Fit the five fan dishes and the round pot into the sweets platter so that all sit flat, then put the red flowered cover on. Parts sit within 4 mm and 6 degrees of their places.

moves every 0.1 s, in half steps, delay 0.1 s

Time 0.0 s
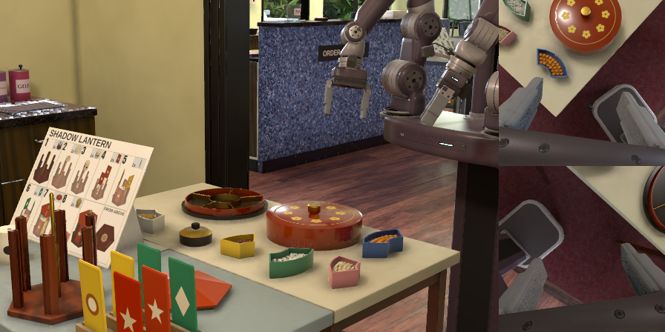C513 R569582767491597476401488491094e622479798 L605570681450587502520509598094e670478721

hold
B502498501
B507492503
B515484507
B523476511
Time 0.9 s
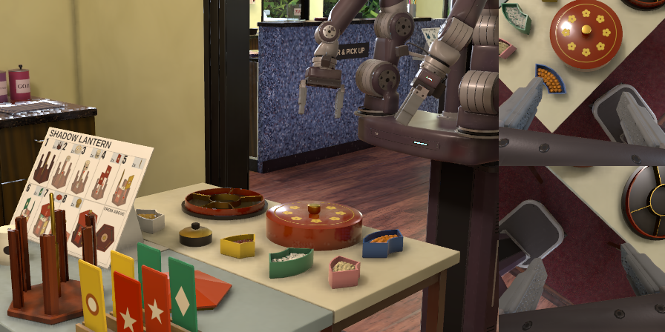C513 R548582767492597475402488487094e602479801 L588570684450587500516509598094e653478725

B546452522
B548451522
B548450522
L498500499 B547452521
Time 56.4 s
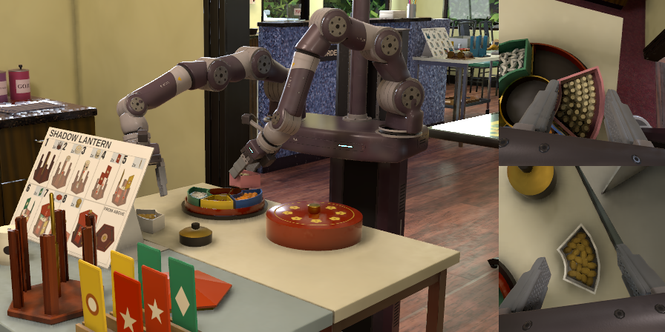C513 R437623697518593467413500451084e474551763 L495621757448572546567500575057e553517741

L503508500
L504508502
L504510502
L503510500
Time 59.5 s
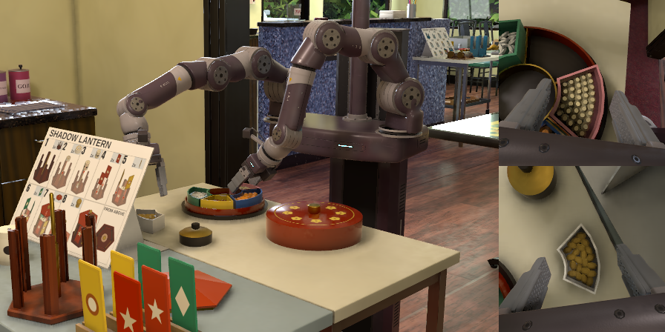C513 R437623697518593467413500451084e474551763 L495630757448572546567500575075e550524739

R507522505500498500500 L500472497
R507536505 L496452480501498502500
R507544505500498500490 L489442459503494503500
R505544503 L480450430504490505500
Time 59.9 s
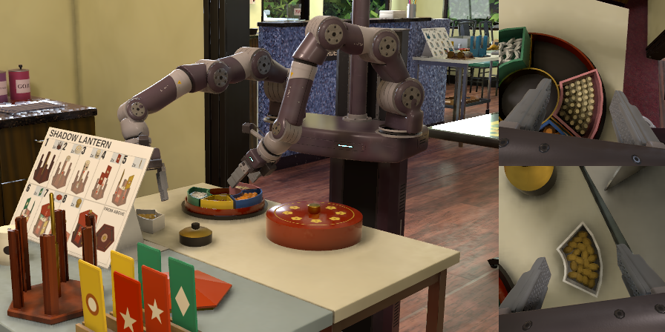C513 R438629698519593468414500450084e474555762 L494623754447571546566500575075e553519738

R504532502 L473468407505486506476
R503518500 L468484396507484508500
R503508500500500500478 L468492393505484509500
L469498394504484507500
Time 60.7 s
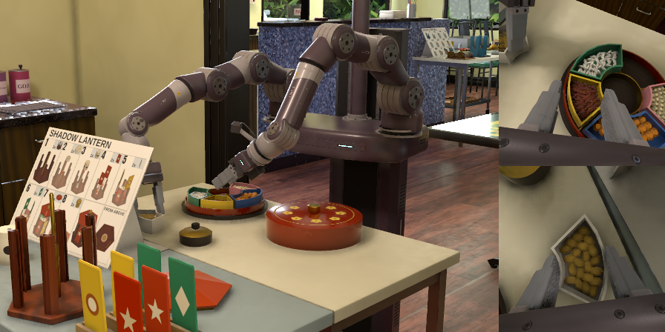C513 R438635698519593468414500449058e474558762 L482617716433563539550499587051e555527720

L489498462498494504500
L494498481500496503500
hold
hold
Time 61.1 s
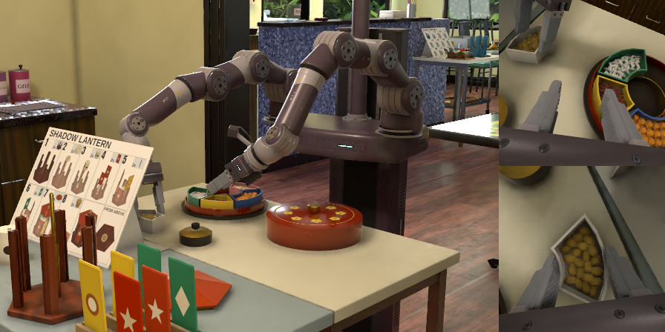C513 R438635698519593468414500449058e474558762 L479617707430561536546500589051e555530716

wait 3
R504500502
hold
hold
R503488500 L498498489498498501500
R504474502 L494498471500496503500
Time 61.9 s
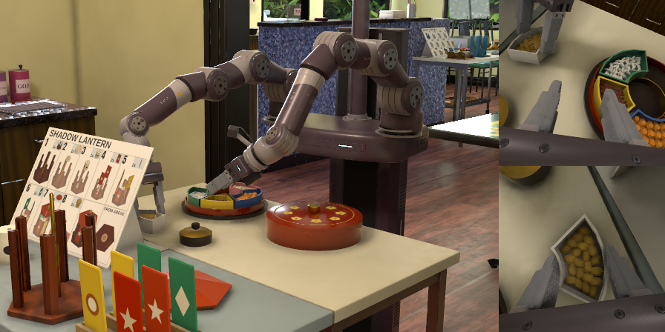C513 R438635698519593468414500450058e474558762 L479617707430561536545500589051e555531716

R507446505500504500500 L487498451501492504500
R512428514500510500500 L482498433502490506500
R522426529500522500500 L476498415502488509500
R529436543500534500500 L473500402502484509500
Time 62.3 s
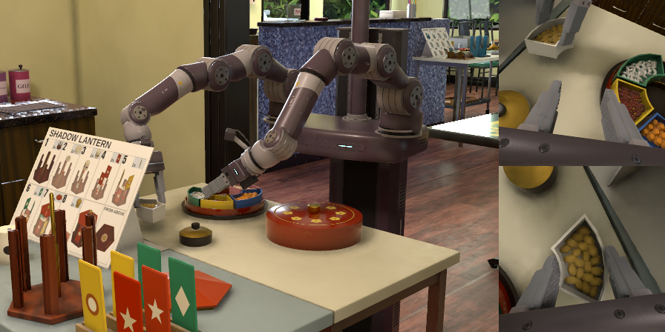C513 R440625700517593466411500454058e477543766 L475618695426559533540500591051e555538710

R537454555500544500500 L472498400502484509500
R541472562502548499500 L475498410501486507500
R542488564502550499500 L482498433501488507500
R542496564502550499500 L490498458
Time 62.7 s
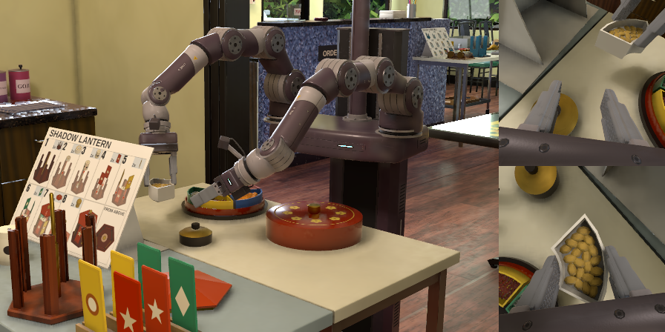C513 R447617711505592462401499484058e488526776 L469618676420554527532500595051e555551703

R543500566502550499500e549460542 L494498481e500518494
R543502566502550499500
R542502564502550499500 L501498502
R541502565500550500500
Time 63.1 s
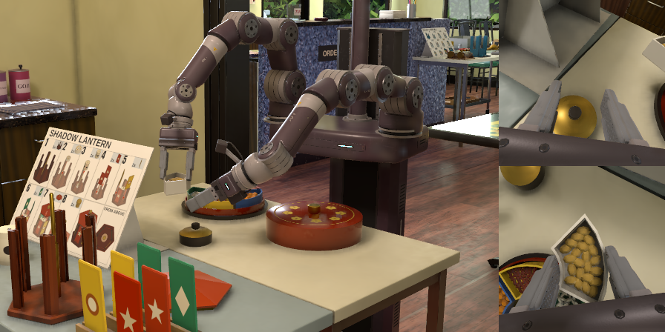C513 R454617722494593463401500516058e496519782 L468618672419553525530500595051e555553702

R541502565499552498500 L503498500500498500500
R542504567500552497500
R541502565502550499500
R541500563502548499500
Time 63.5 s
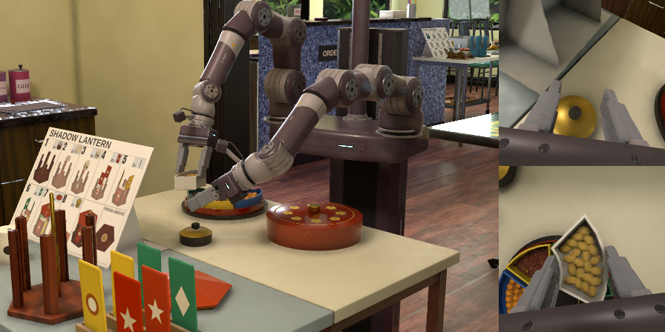C513 R463618736481592467414500551058e504511789 L468618672419553524529500596051e555552702

R544502563500548500500
R542504567500550500500
R538508568503548500500
R535510559502542499500
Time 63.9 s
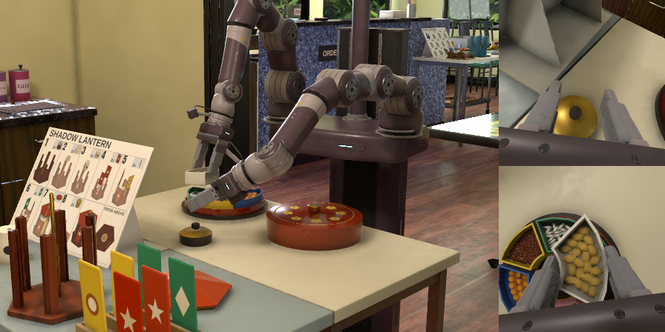C513 R471618749471592475436501577058e504500784 L468618672419553524529500596051e555553702

R527514543502530499500
R515516524500516500500
R506512510500506500500
hold
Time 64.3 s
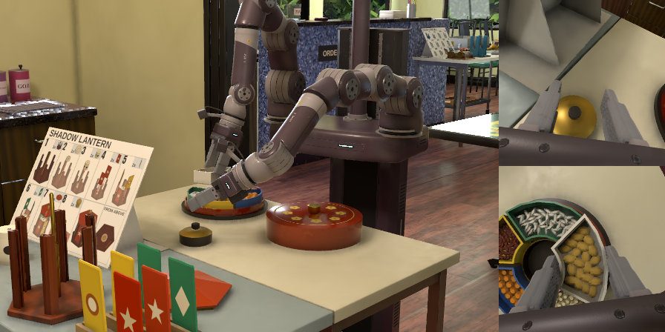C513 R476620758466593483455500589058e506500783 L468618672419553524529500596051e555552702

hold
hold
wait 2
Re504506502
R500500500
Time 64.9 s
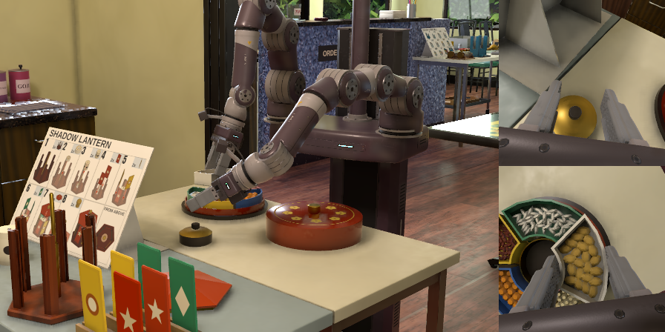C513 R476621758466593483456500590058e506500783 L468618672419553524529500596051e555552702

hold
R501498502
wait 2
R501500504500502500500
R501504507503502500500
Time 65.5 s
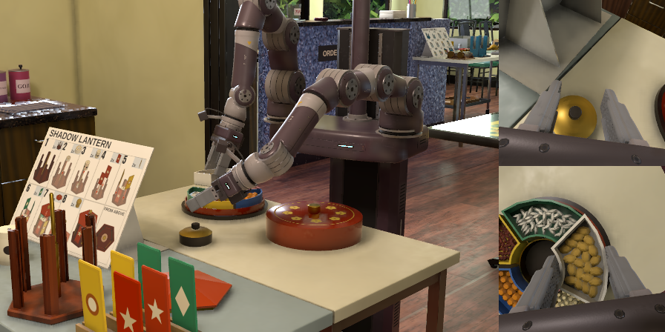C513 R476621758466593483456500590058e506501783 L468618672419553524529500596051e555552702

R502506506
R503508503
R501510502
R501510502
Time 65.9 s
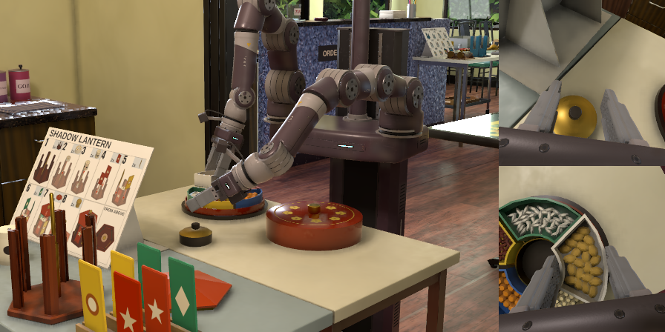C513 R476623759466593485456499590058e506502782 L468618672419553524529500596051e555552702

R501510502
R501510502
R501508502
R501508502
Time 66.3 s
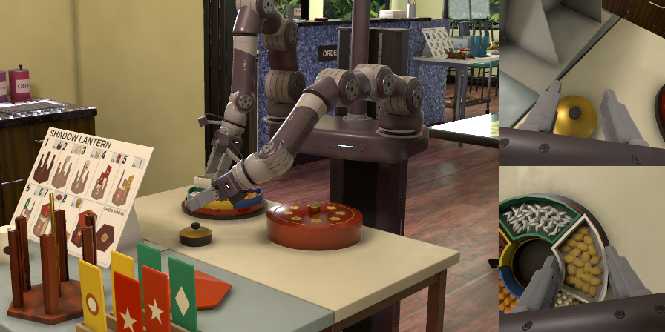C513 R476626759466593485456499590058e504504780 L468618672419553524529500596051e555552702

R503510503
R503510500
R503510500
R501508502
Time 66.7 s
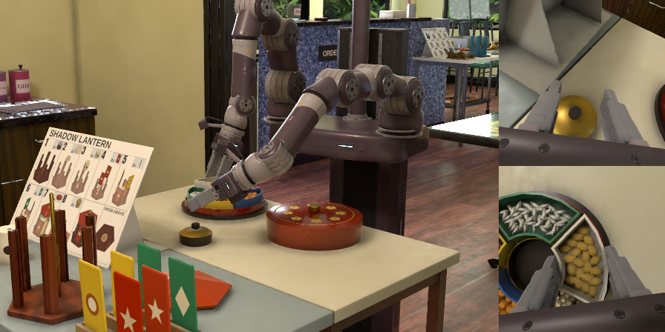C513 R476628759466593485456499590058e504506779 L468618672419553524529500596051e555552702

R501508502
R501510502
R501510502
R501508502
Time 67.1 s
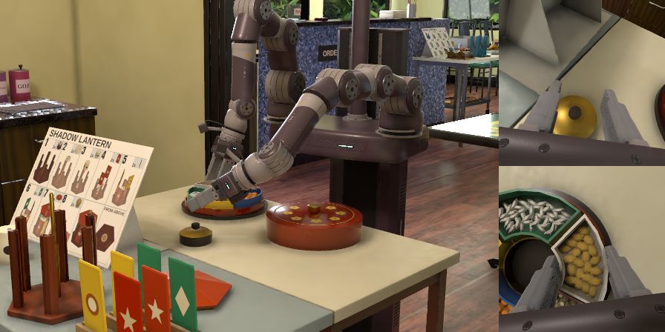C513 R476630759466593485456499590058e503508778 L468618672419553524529500596051e555552702

R501504502
hold
R501500502
hold
R501500502500500500518
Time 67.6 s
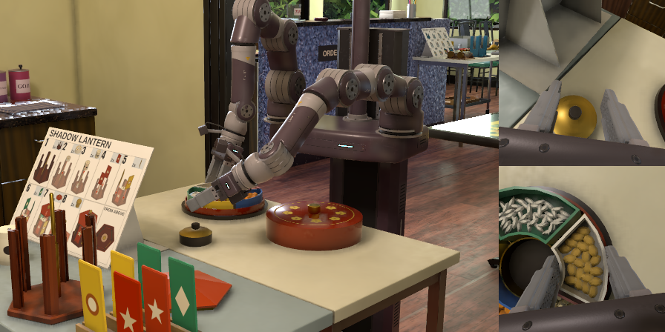C513 R476631759466593485456499590058e502509777 L468618672419553524529500596051e555552702

hold
Re504502507 Le500500500
hold
hold
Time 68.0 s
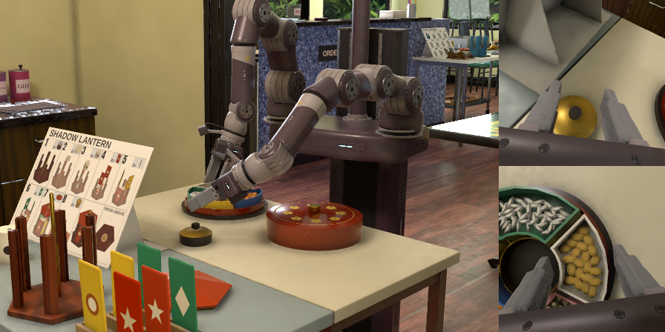C513 R476632759466593485456499590076e503509777 L468618672419553524529500596051e555552702

hold
hold
R501486502 L498510501
R500472503 L498522501
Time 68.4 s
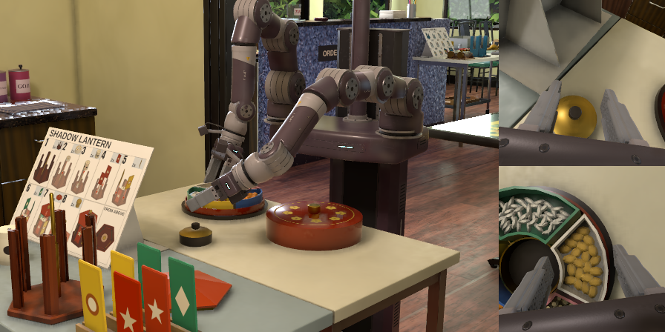C513 R476632759466593485456499590076e503509778 L468618672419553524529500596051e555552702

R488454510499506498500 L498534501
R472440519499512498500 L497540500500500500483
R446442536500520500500 L498538501
R426452549500528500500 L500530500
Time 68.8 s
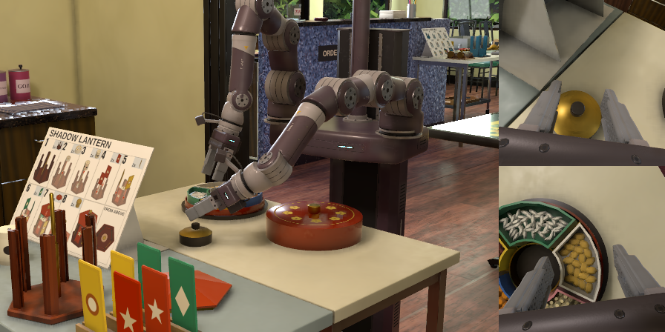C513 R473623761466593485460500592076e504502784 L467625672419553525529500596050e554559702

R414464556500534500500 L500518500
R411472559500534500500 L501508502498500501475
R417478556501532502500
R428482549501528502500 L503500503
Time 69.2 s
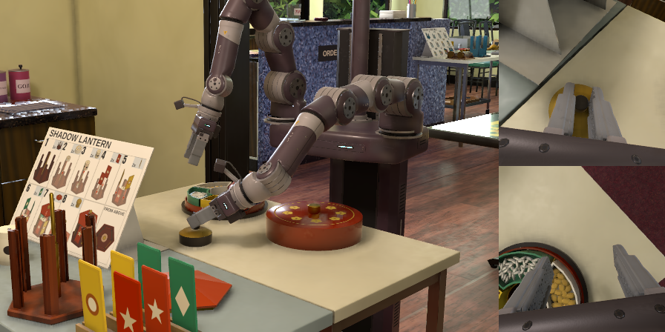C513 R457615771465593492480501598076e498496792 L467629672419553525529500596019e554564701

R448486535501522502500
R469488522501514502500
R485492510
hold
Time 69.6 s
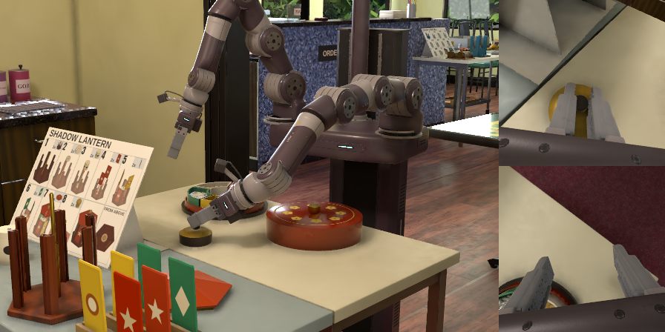C513 R445612778464593498496500600076e494496795 L467629672419553524529501596019e554563701

hold
hold
L501488502
L503472503
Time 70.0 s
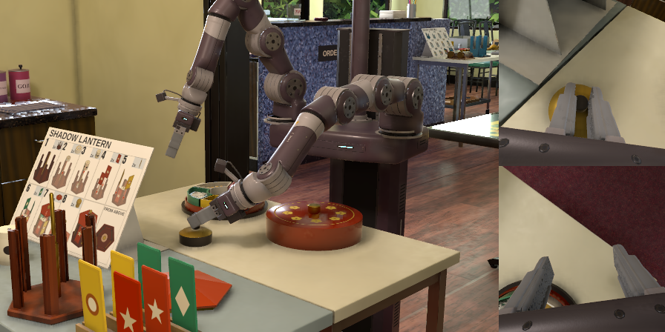C513 R444612778463593499497500600076e493496795 L467629672419553524529501596019e554563701

L503444513500502500500
L508426528500506500500
L513424558500512500500
L518436585500518500500
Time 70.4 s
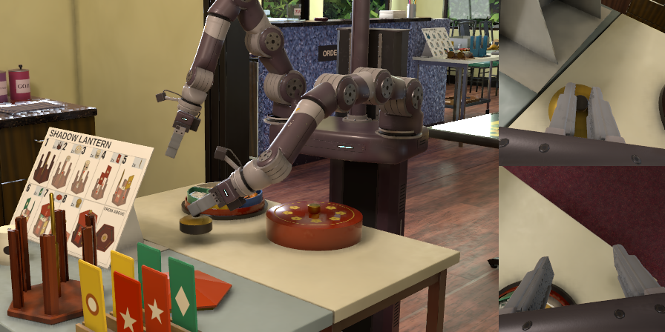C513 R444612778463593499497500600076e494496795 L467618675419553526531501595019e554548704

L524458604500522500500
L526478612503524500500
L526492615503526500500
L526498615500526500500
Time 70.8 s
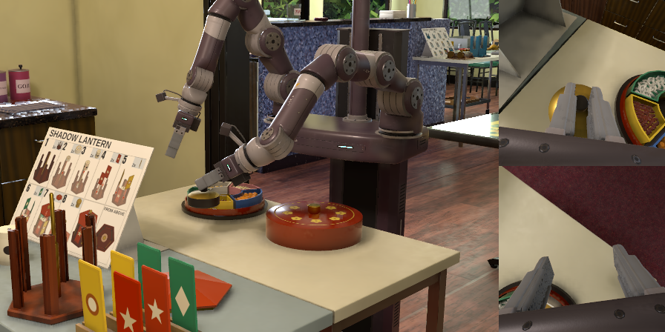C513 R444612779463593499497500600076e493496795 L471611694423553536543501590019e555537710

L527500614500526500500
L527498617501524502500
L527498617501526502500
L527500614500526500500
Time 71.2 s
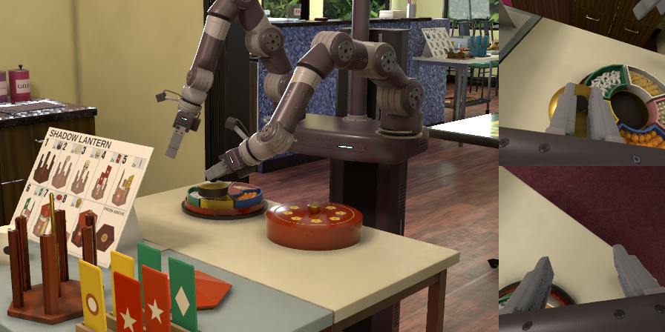C513 R444612778463593499497500600076e493496795 L477611721431553550559501581019e553528720

L525506605502524499500
L523510591502520499500
L518514564500514500500
L512516535501508502500
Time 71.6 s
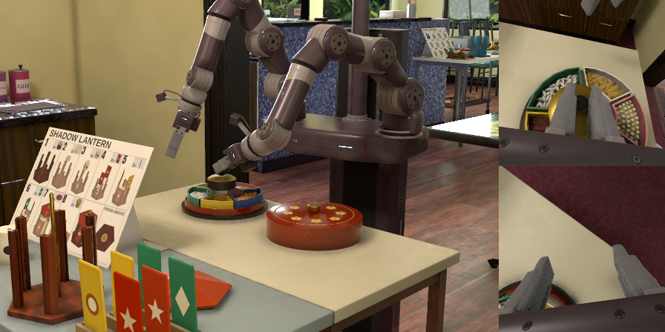C513 R444612779463593499497500600076e493496795 L481613739439553559570500571019e551526726

L507510515
hold
hold
L501498502
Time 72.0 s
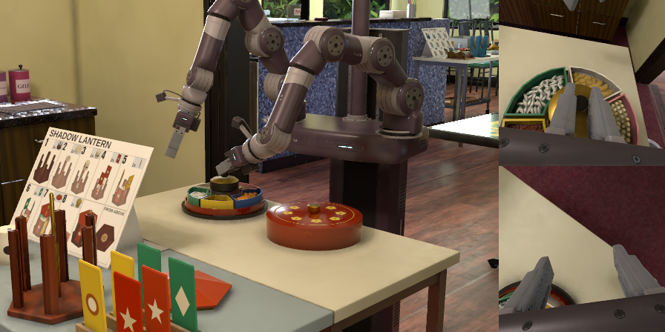C513 R444612778463593499497500600076e493496795 L482615744441552562572500569019e550528727

hold
L502500499
L503504497497500500500
L504506499
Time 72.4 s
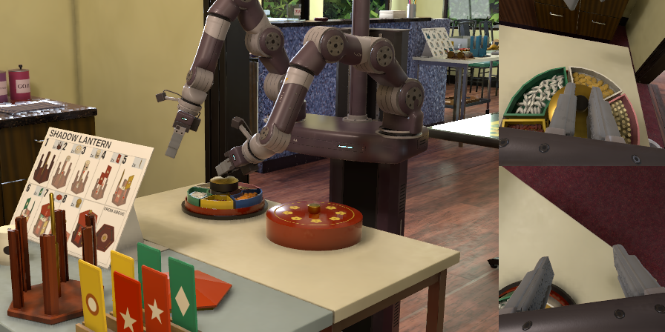C513 R444612778463593499497500600076e493496795 L482616743441553561572500569019e549528727

L503508500
L503508500
L503508500
L503508500
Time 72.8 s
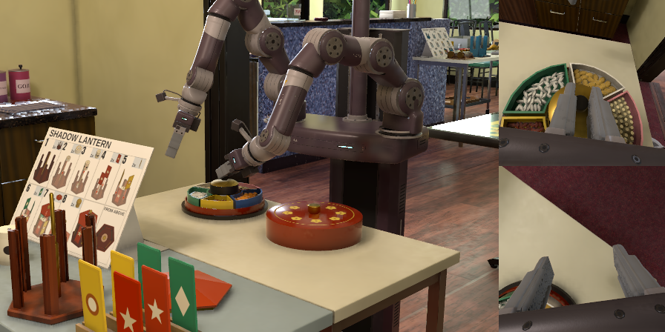C513 R444612778463593499497500600076e493496795 L482618743441553561572501569019e549529727

L503508500
L503508500
L503508500
L503508500
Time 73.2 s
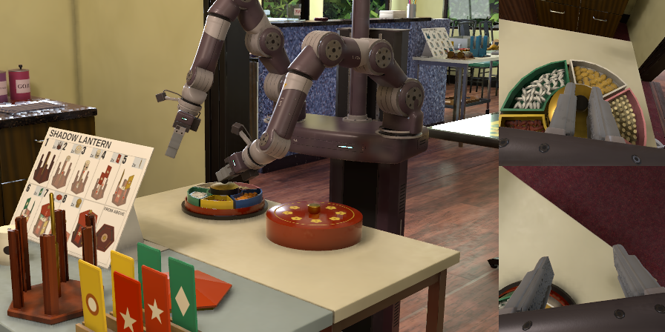C513 R444612778463593499497500600076e493496795 L482620743441553561573501569019e548531726

L503508500
L503508500
L503508500
L503508500
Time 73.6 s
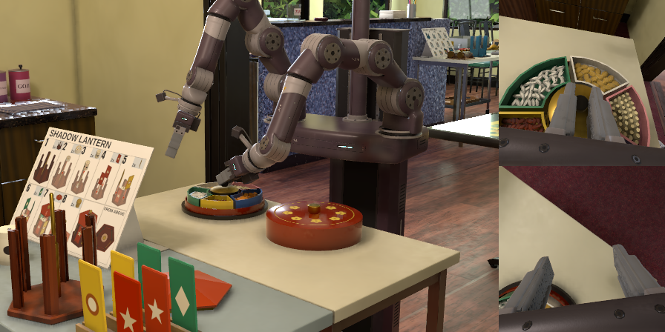C513 R444612778463593499497500600076e493496795 L482622743441553561572501569019e548533726

L503508500
L503508500
L503508500
L503508500
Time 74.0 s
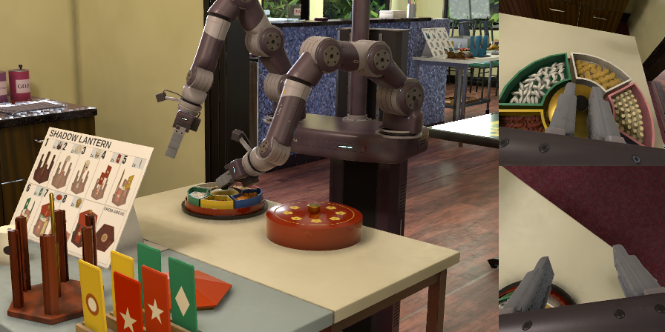C513 R444612778463593499497500600076e493496795 L482624743441553561573501569019e547534725

L503508500
hold
hold
hold
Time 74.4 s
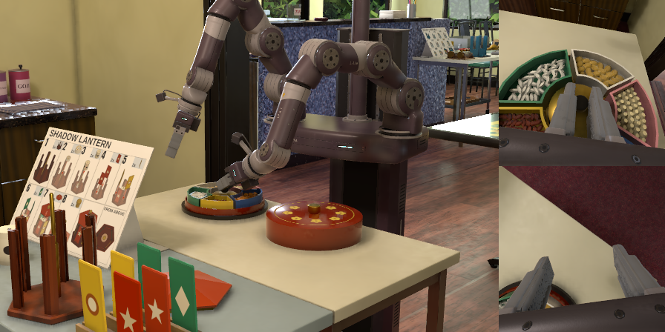C513 R444612778463593499497500600076e493496795 L482626743441553561572501569019e547536725

L503498500500500500522
hold
hold
hold
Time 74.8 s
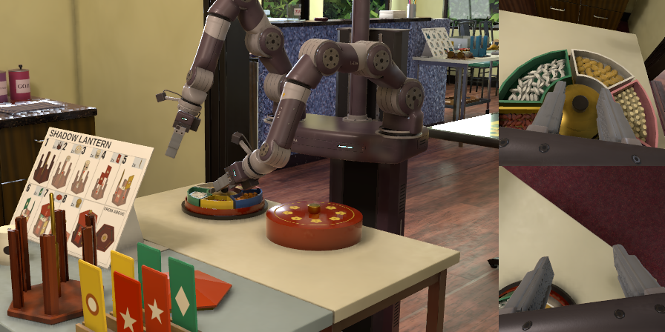C513 R444612778463593499497500600076e493496795 L482626743441553561572501569041e547536725

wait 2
L503486503500500500518
L504468499
L515444487500496500500
L529430472500490500500
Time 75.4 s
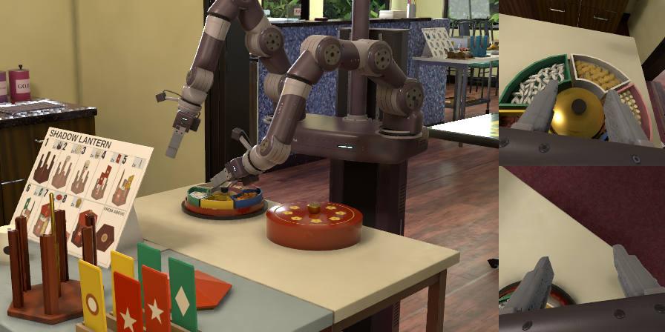C513 R444612778463593499497500600076e493496795 L483622743441553561572500569059e548533725

L550436451500482500500
L570456431499476498500
L582476421499472498500
L584490417500472497500
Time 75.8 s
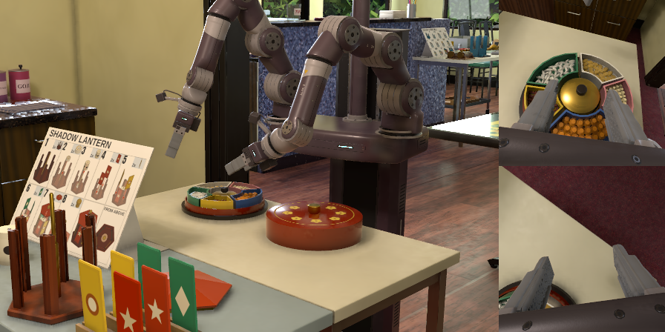C513 R444612778463593499497500600076e493496795 L494610731433554551561501579059e558521724

L584500417499472496500
L586504415499472496500
L587504417499470496500e557486462
L588504416499470496500e559488462
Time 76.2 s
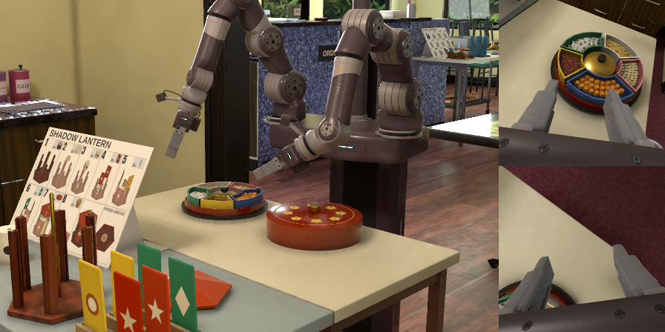C513 R444612778463593499496500600076e493496795 L511610714425555537544500590059e572517717

L587504414497470497500e562494468
L586504415497470497500e564498473
L581504422500472497500
L575504430500476497500
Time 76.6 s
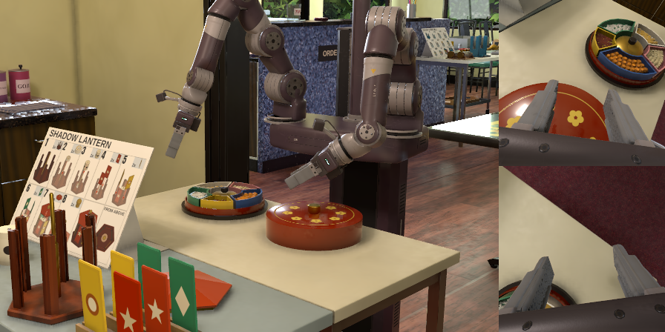C513 R444612778463593499497500600076e493496795 L531611694420557518522500598059e588515709

L555502447500482497500
L535502467500488497500
L515500484499494498500
hold
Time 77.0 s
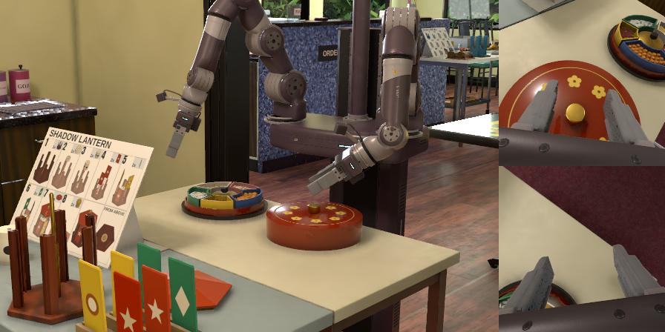C513 R444612778463593499497500600076e493496795 L539612686419558511513499599059e593515707

L503498500
hold
L501500502
L501510502500498500500
L500522503
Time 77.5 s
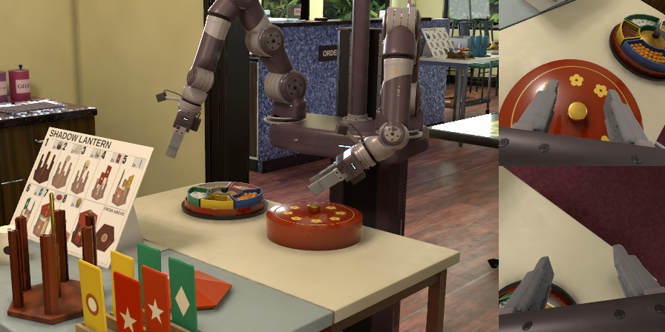C513 R444612778463593499497500600076e493496795 L539613686419558510512500599059e593516706

L500534503
L501540502499500498487
L501536502
L503530503
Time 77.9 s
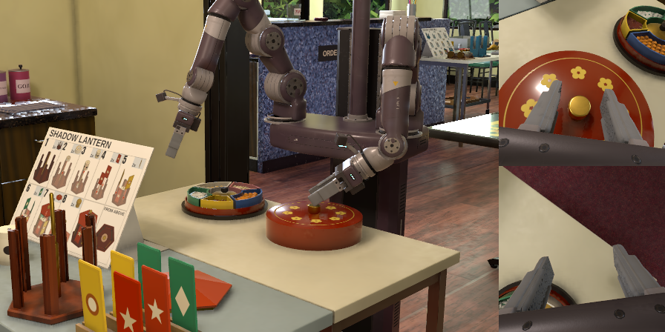C513 R444612778463593499497500600076e493496795 L539620686420559509512500599046e592520704

L503518503
L501506502
L501500502
hold
